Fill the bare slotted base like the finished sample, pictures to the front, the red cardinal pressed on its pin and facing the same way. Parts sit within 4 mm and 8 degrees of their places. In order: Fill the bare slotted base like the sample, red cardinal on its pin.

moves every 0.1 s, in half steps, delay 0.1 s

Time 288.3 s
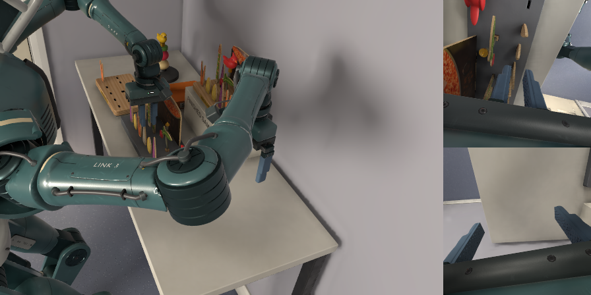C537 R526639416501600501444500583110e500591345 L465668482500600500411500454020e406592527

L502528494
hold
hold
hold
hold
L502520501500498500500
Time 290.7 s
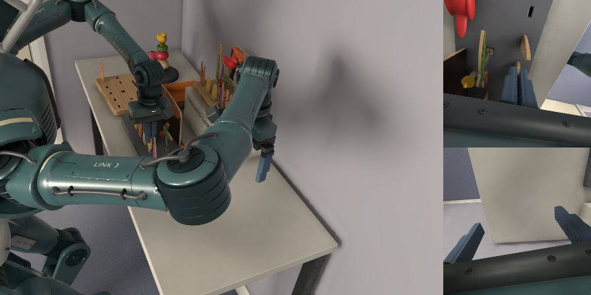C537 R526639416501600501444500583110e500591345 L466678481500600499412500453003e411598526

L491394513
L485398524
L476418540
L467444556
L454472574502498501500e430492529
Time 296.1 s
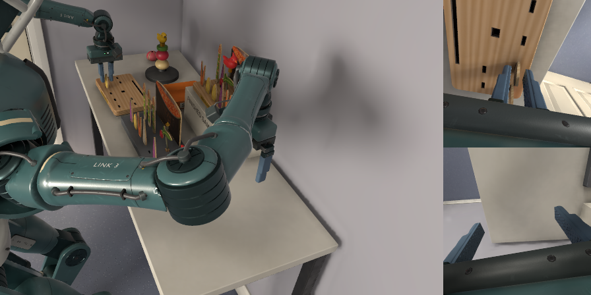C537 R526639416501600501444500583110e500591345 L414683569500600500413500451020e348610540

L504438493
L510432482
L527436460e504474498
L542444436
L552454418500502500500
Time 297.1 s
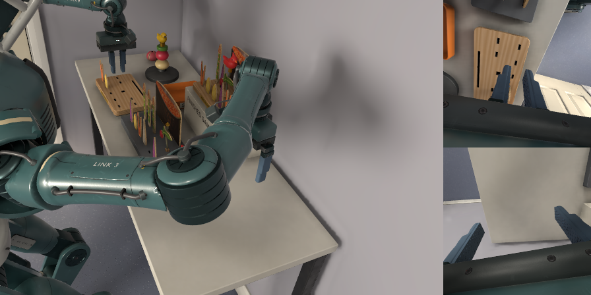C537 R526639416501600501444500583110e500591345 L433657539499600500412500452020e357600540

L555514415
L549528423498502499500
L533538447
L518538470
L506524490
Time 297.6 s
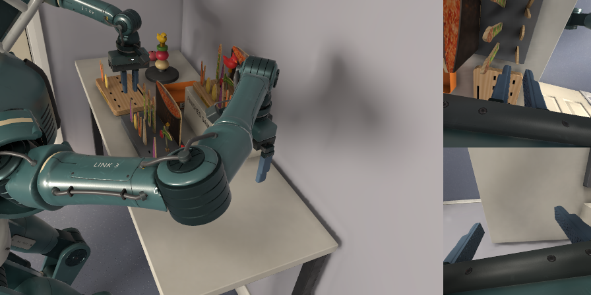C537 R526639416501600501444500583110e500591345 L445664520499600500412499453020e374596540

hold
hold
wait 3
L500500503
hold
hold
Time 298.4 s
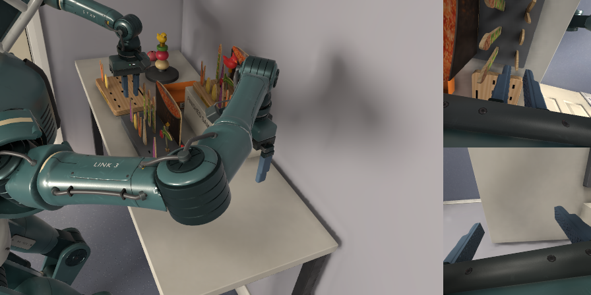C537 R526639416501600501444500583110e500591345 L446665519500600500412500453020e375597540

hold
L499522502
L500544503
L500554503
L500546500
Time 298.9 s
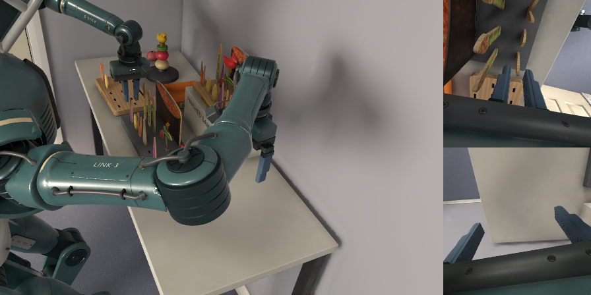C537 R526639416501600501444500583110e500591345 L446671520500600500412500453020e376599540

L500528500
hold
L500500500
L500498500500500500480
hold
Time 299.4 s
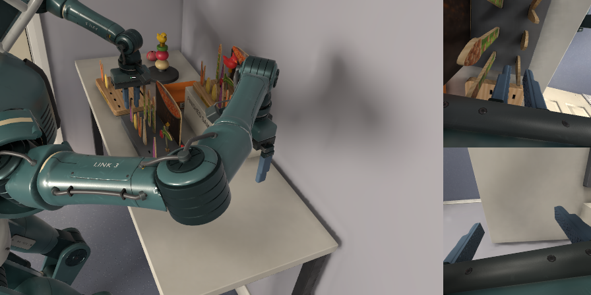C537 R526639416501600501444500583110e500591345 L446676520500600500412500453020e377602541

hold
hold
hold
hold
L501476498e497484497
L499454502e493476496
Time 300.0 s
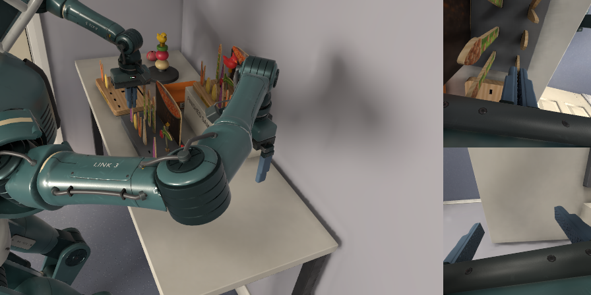C537 R526639416501600501444500583110e500591345 L446676520499600500412499453003e377602541

L492444512
L482448527500498500500
L464452551
L450456573500498500500
L441474586
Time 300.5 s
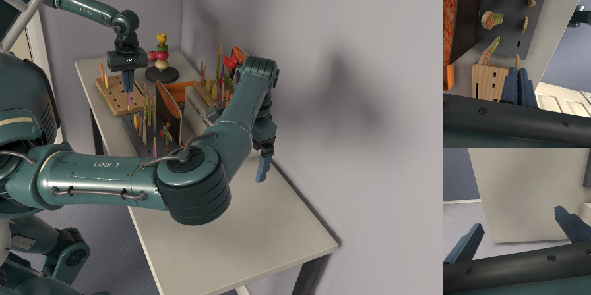C537 R526639416501600501444500583110e500591345 L442663526500600500412500452003e369598540

L440494591500498500500
L445520582e447516497
L455540567502498501500e463516497
L472548542
L490544515
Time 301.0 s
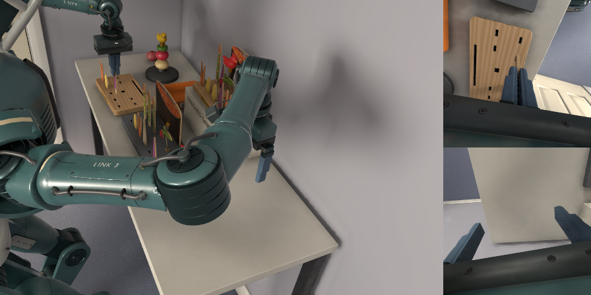C537 R526639416501600501444500583110e500591345 L427664547500600499413500451003e353602540

L497526503
hold
hold
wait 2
L500502500
L500504500
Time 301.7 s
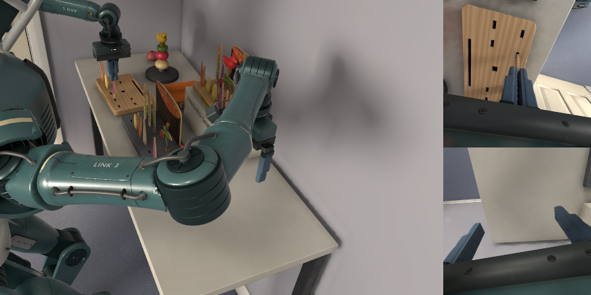C537 R526639416501600501444500583110e500591345 L426670549500600500413500451003e352604540

L500508500
L500510500
L500510500
L500510500
L500512500
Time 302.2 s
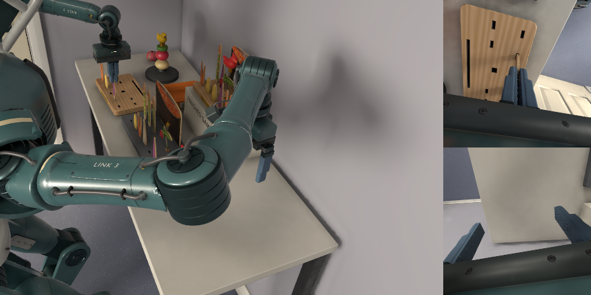C537 R526639416501600501444500583110e500591345 L426672549500600500413500451003e352605540

L500512500
L500510500
L500508500
L500510500
L500510500
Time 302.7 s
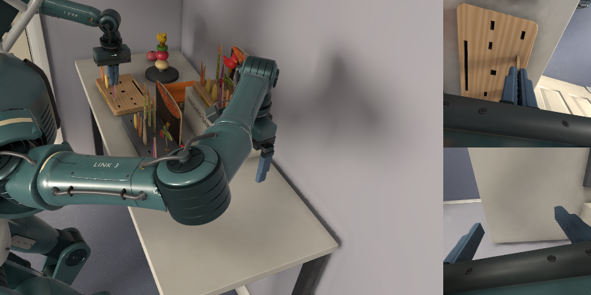C537 R526639416501600501444500583110e500591345 L426675549500600500413500451003e353606541

L500510500
L500510500
hold
L500510500
hold
hold
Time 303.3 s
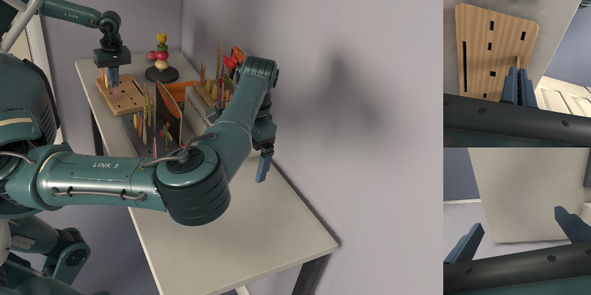C537 R526639416501600501444500583110e500591345 L426676549500600500413500451003e353606541

L500506500
L500500500498500499517
hold
L500500500500500500500
hold
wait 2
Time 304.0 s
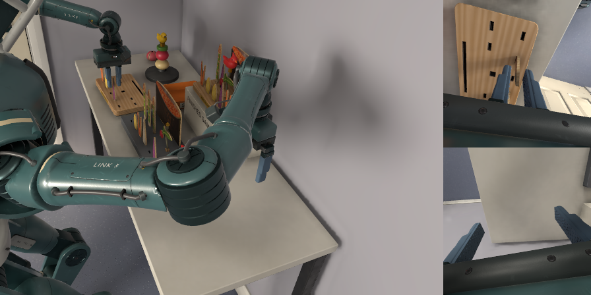C537 R526639416501600501444500583110e500591345 L426676549500600500413500451020e353606541

L500478500
L501456498
L502438494
L508434488
L522440466
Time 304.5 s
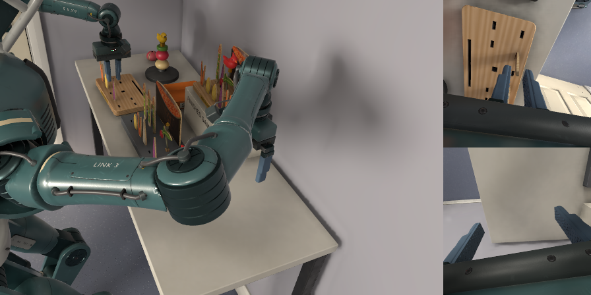C537 R526639416501600501444500583110e500591345 L426668549500600500413500451020e352604540

L537450442e534468500
L549462423500502500500e548464500
L555476415
L556490411
L556498411500502500500
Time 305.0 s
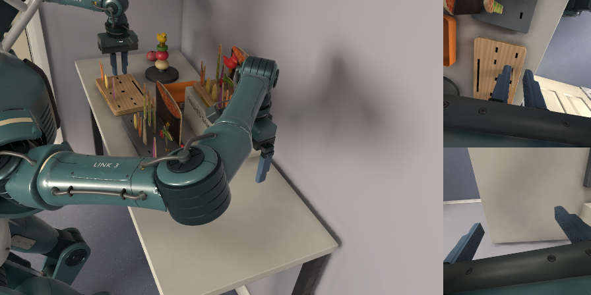C537 R526639416501600501444500583110e500591345 L436656533500600500413500451020e361597540

L555508413
L555518413e580484487
L552532418e580490485
L545540430498502499500e571502485
L528544453e552510489
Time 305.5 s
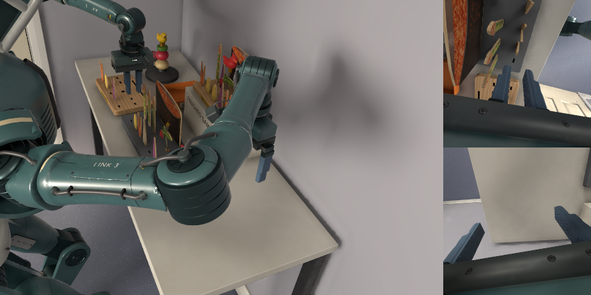C537 R526639416501600501444500583110e500591345 L451659510500600500412500452020e382593537

L515538476
L505524491
hold
hold
hold
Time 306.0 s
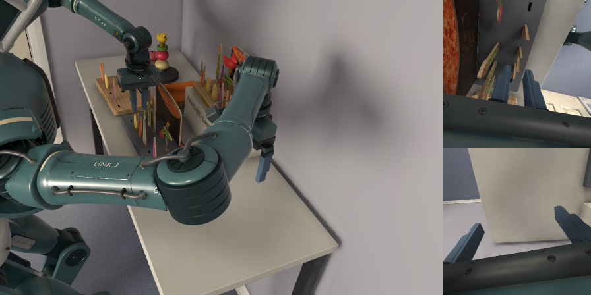C537 R526639416501600501444500583110e500591345 L455667503500600500412500453020e390595536

L500520500500502500500
L500540497
L500546497
L500538500
L500522500
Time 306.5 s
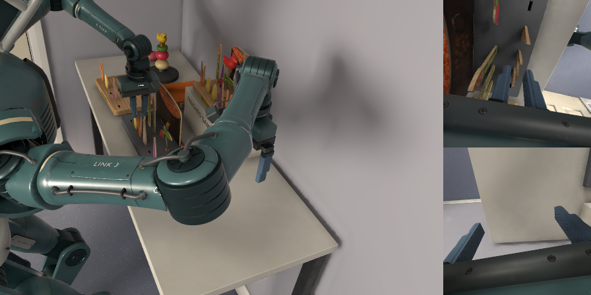C537 R526639416501600501444500583110e500591345 L455674502500600500411500454020e391598536

hold
hold
L500500500500502500480
hold
hold
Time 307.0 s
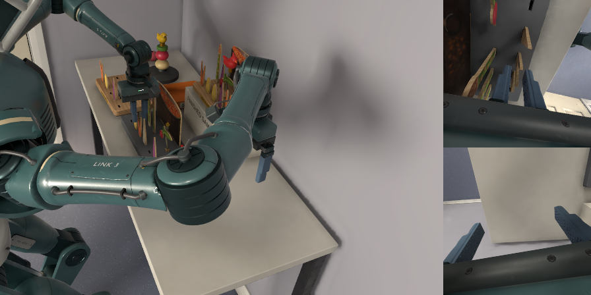C537 R526639416501600501444500583110e500591345 L455676502500600500411500454015e392599536

hold
hold
hold
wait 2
L500478500
L499452502
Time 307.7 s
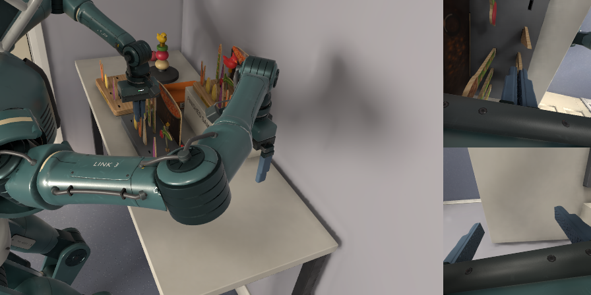C537 R526639416501600501444500583110e500591345 L455676502500600500411500454003e392599536

L499426504
L494414510e477460496
L482420524499498502500
L469438539
L459462560502498501500
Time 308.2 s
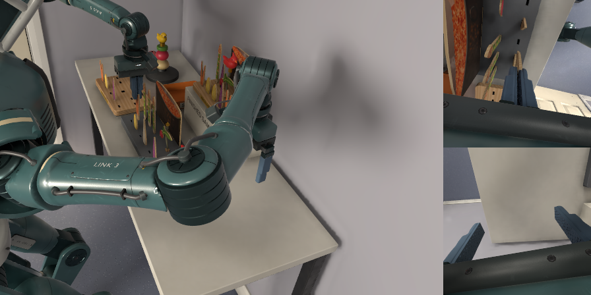C537 R526639416501600501444500583110e500591345 L452657506500600499411500454003e386592536

L453480576502498501500
L449502586
L451516590500496500500
L449528589e437524506
L449536583
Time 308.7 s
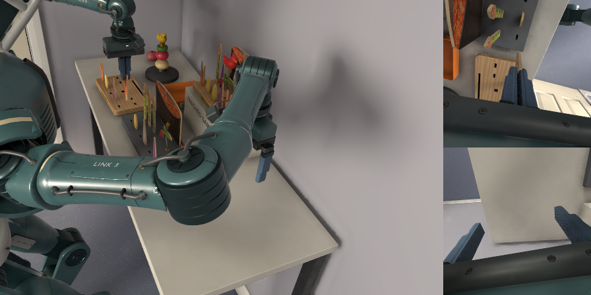C537 R526639416501600501444500583110e500591345 L439655527500600499413500451003e367596540

L457544568
L465552552502498501500
L481552528
L494544510
L499526502
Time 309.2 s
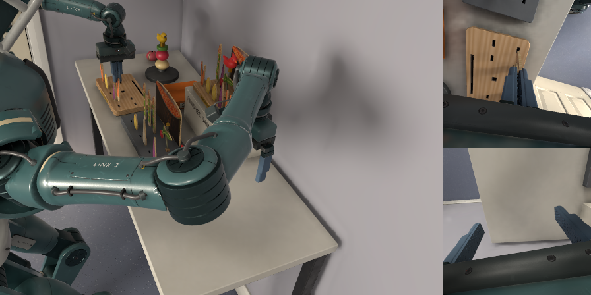C537 R526639416501600501444500583110e500591345 L430668541500600500413500451003e356602541

hold
hold
hold
L500500497
L500502497
L500506497
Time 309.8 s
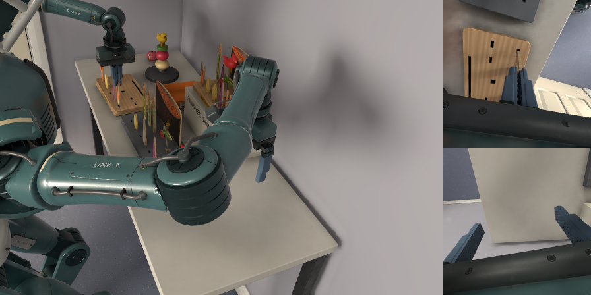C537 R526639416501600501444500583110e500591345 L430670541500600500413500451003e357603541

L501508498
L501510498
L500510500
L500510500
L500512500
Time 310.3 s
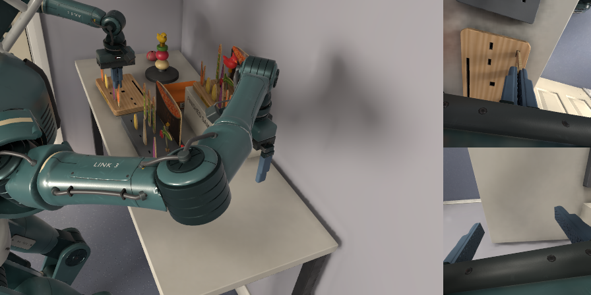C537 R526639416501600501444500583110e500591345 L430672541500600500413500451003e357604541

L500512500
L500510500
L500510500
L500510500
L500510500
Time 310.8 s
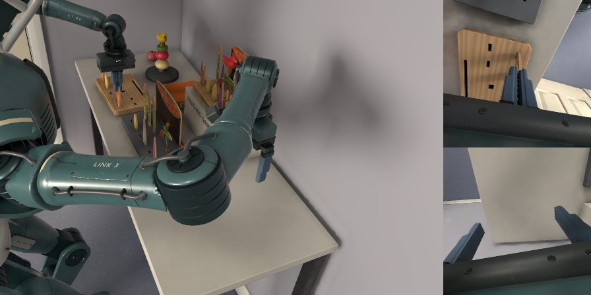C537 R526639416501600501444500583110e500591345 L430675541500600500413500451003e357605541

L500510500
L500508500
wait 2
L500504500
L500500500498500499517
hold
L500500500500500500500
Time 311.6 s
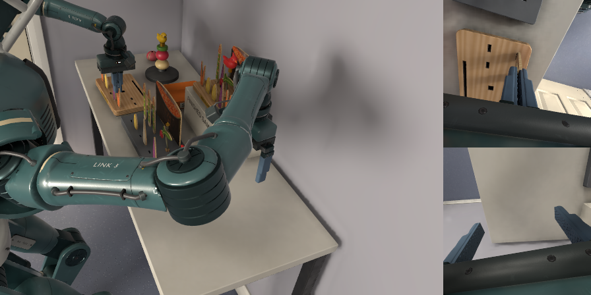C537 R526639416501600501444500583110e500591345 L430676541500600500413500451005e357605541

hold
hold
hold
L500478500
L501454498e494484498
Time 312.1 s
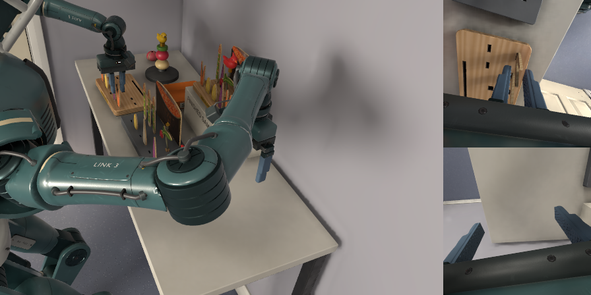C537 R526639416501600501444500583110e500591345 L430676541500600500413500451020e357605541

L507432495e498474496
L515424489e511472496
L535422478500502500500e530466497
L554428468
L567440460500502500500
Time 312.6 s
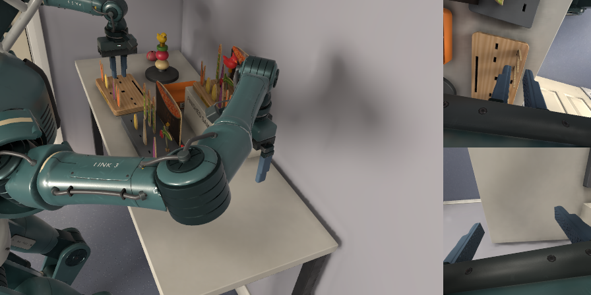C537 R526639416501600501444500583110e500591345 L434659538500600500413500451020e360599540

L572454457500502500500
L573478455500504500500
L567502460
L548522470
L524528484
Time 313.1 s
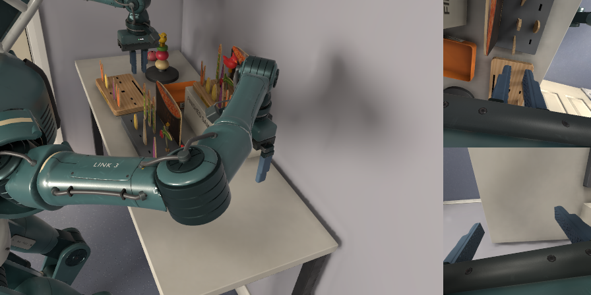C537 R526639416501600501444500583110e500591345 L453650527500600500412500453020e379592538

L510520495
hold
hold
hold
L500516500
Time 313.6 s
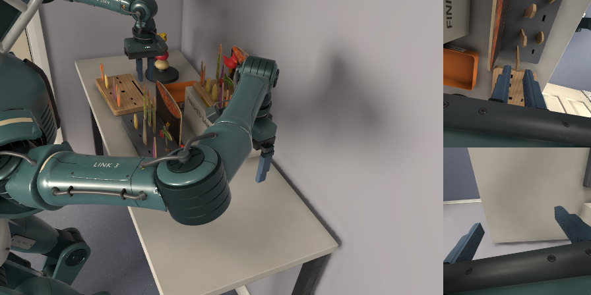C537 R526639416501600501444500583110e500591345 L456654525500600500412500453020e383593537

L502532501e504506501
L502542501e507508501
L500542500
L498538499
L500530500
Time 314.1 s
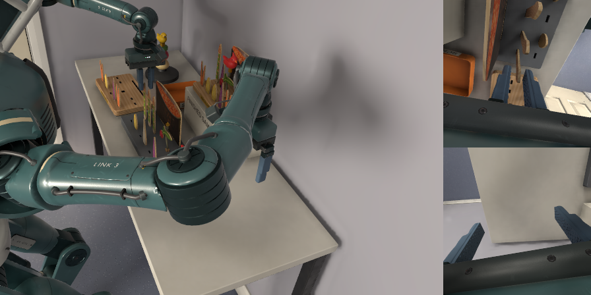C537 R526639416501600501444500583110e500591345 L456662525500600500412500453020e384595538

L500518500
hold
hold
L500500500500500500480
hold
hold
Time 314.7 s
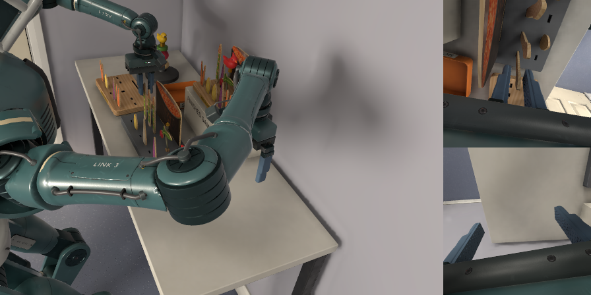C537 R526639416501600501444500583110e500591345 L456666525500600500412500453017e384597538

hold
hold
hold
L502474501
L500450503
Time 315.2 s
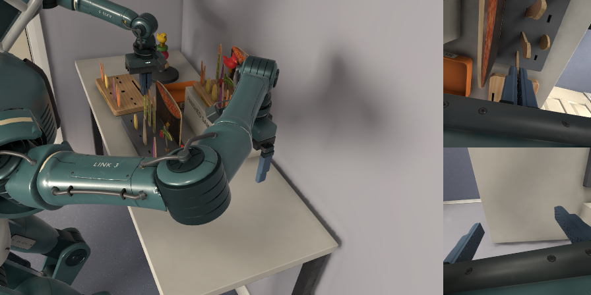C537 R526639416501600501444500583110e500591345 L456665525500600500412500453003e384597538

L493436515
L482438532
L466448558
L453460581
L444470595499498502500e445500505
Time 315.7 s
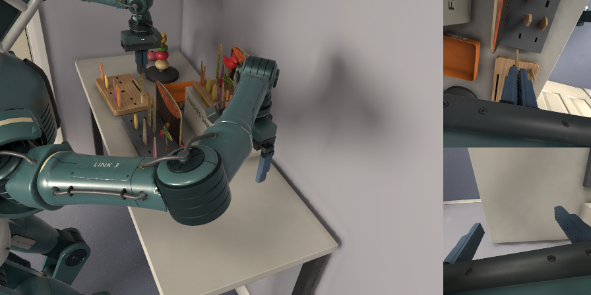C537 R526639416501600501444500583110e500591345 L451650534500600500412500453003e378593538

L443478599e449502504
L444486597e455508503
L444492597502498501500e460512503
L442498598e469512502
L442502598e475512502
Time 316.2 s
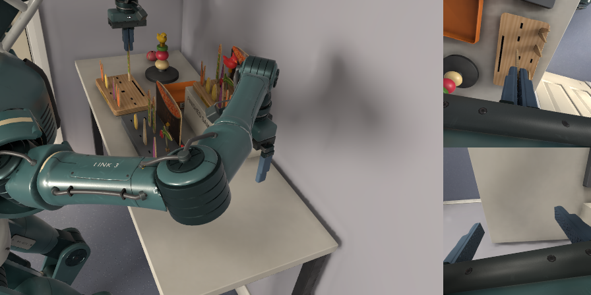C537 R526639416501600501444500583110e500591345 L436645560500600499412500452003e365595540

L444510597500498500500e483512501
L447520594
L452534586
L461544567
L477550538503498500500
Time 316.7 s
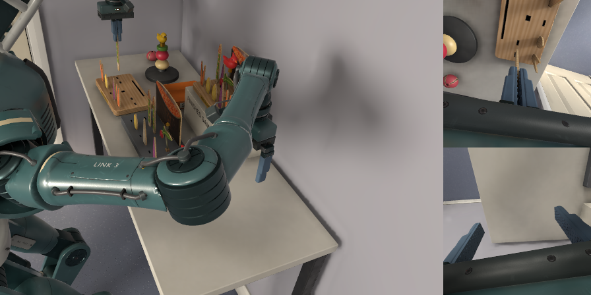C537 R526639416501600501444500583110e500591345 L421652586500600499413499451003e362600541

L493548515
L500528503
hold
L501500498
hold
hold
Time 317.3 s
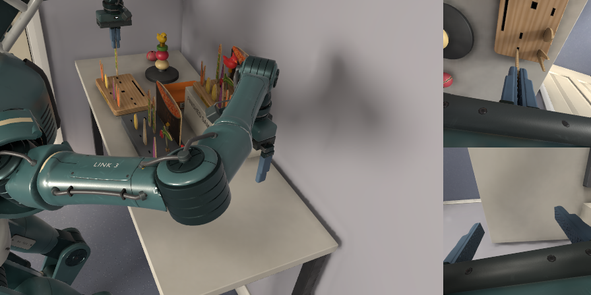C537 R526639416501600501444500583110e500591345 L420659588500600500413500450003e361603541

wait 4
L500502497
L498504496
L497506497
L498508499
L500510500
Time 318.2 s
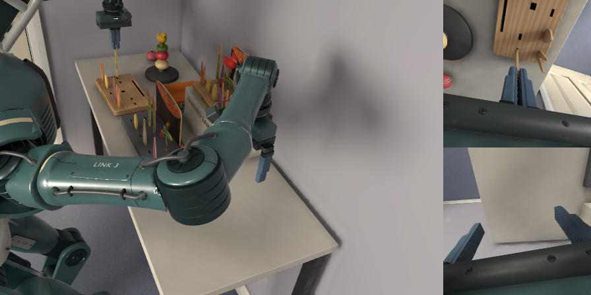C537 R526639416501600501444500583110e500591345 L420659587500600500413500450003e361603541

L500512500
L500512500
L500512500
L500510500
L500510500
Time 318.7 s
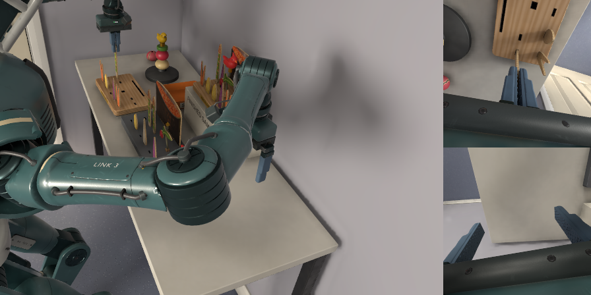C537 R526639416501600501444500583110e500591345 L420662587500600500413500450003e361604541

L500510500
L500512500
L501512498
L501510498
L500508500
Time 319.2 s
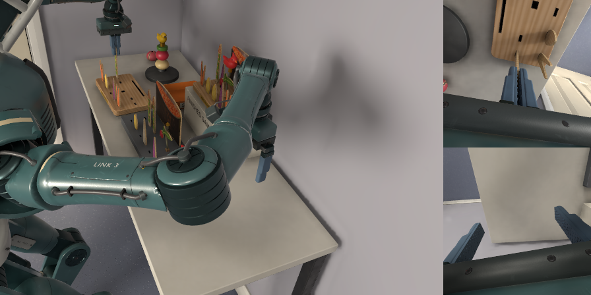C537 R526639416501600501444500583110e500591345 L420665587500600500413500450003e361605541

L500508500
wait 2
L500504500
L500502500498502499517
L500500500
L500500500500500500500
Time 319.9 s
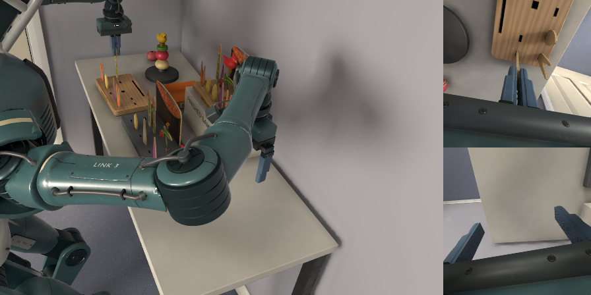C537 R526639416501600501444500583110e500591345 L420665587500600500413500451008e361605541

hold
hold
hold
L500476500
L501450498
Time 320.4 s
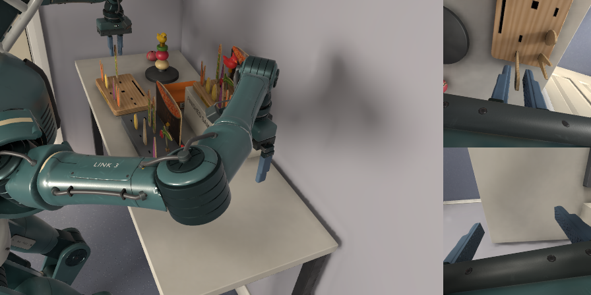C537 R526639416501600501444500583110e500591345 L420665587500600500413500451020e361605541

L504432495
L506432487e501472496
L516442463
L530454436
L537470415
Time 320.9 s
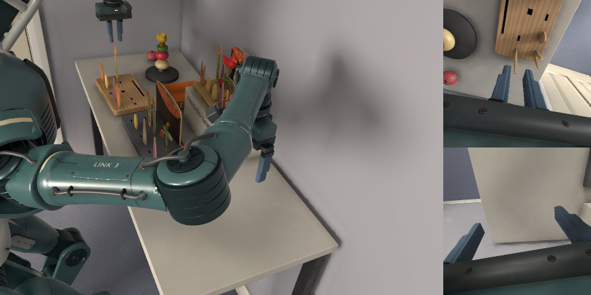C537 R526639416501600501444500583110e500591345 L422650583500600500413500451020e360599541

L542484406
L544492401
L546498402499502502500e513486498
L546502402e521482497
L545504399e524484497
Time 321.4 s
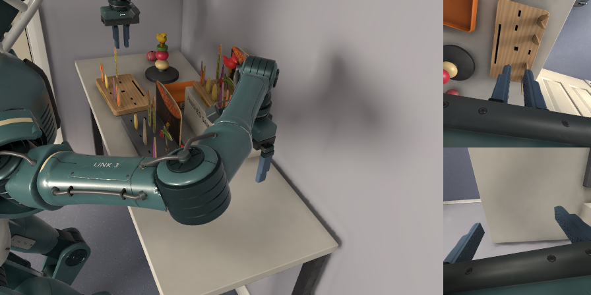C537 R526639416501600501444500583110e500591345 L433645559500600500413500451020e360596540

L544506401498500499500e531488498
L544508401e538484496
L544510403
L544512403
L544512403500502500500
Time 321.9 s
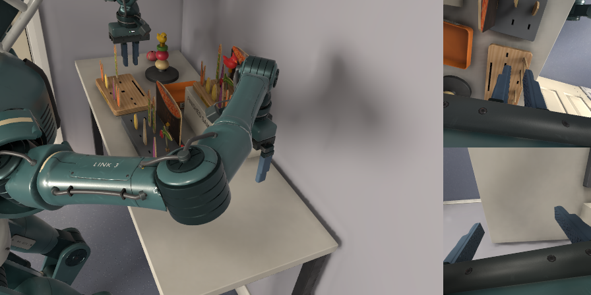C537 R526639416501600501444500583110e500591345 L445647532500600500413500451020e370592539

L543514402
L544514401
L544516401e571484477
L546518402e576484471
L544520403498502499500e577492466
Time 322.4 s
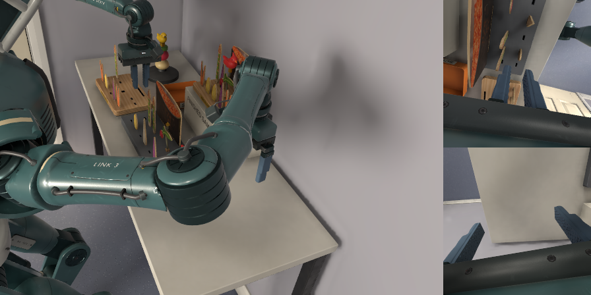C537 R526639416501600501444500583110e500591345 L456651505500600500412500452020e388589534

L543524405e577498464
L543526405e576500458
L541534411
L534542421
L523544449
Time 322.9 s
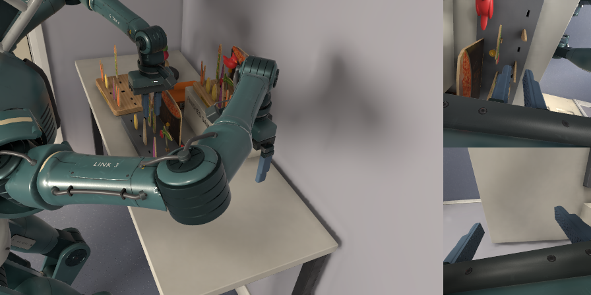C537 R526639416501600501444500583110e500591345 L468658479500600500412500453020e409588523

L512540474
L505524491
L503508497
hold
hold
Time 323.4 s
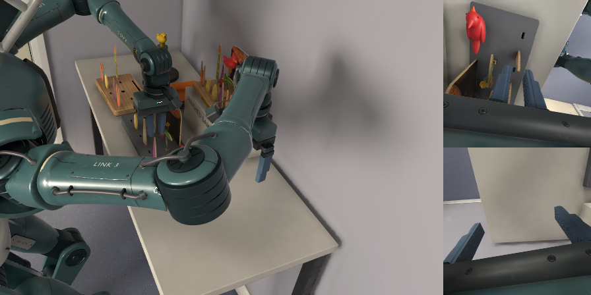C537 R526639416501600501444500583110e500591345 L471666472500600500412500453020e417592519

L497522500
L496546499
L497554500
L500544500
L500526500
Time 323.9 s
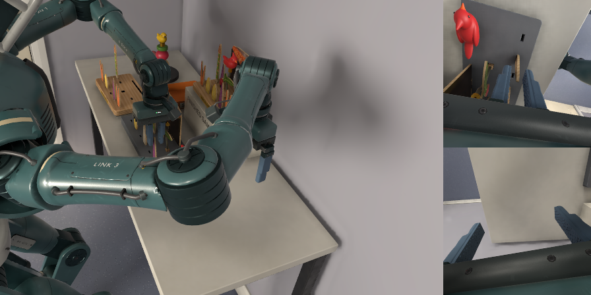C537 R526639416501600501444500583110e500591345 L471675472500600500412500453020e418596519

hold
hold
L500500500500502500480
hold
L500500500500500500500
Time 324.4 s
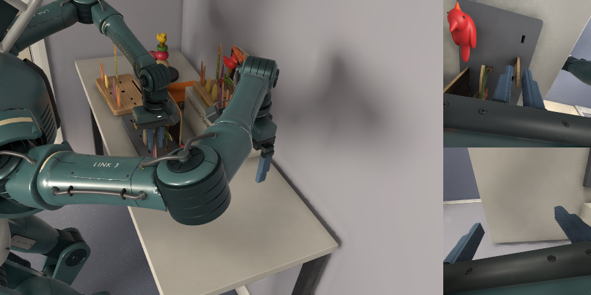C537 R526639416501600501444500583110e500591345 L471677472500600500411500454012e419597519

hold
hold
hold
L500476500
L500450503
L497436516e479464506
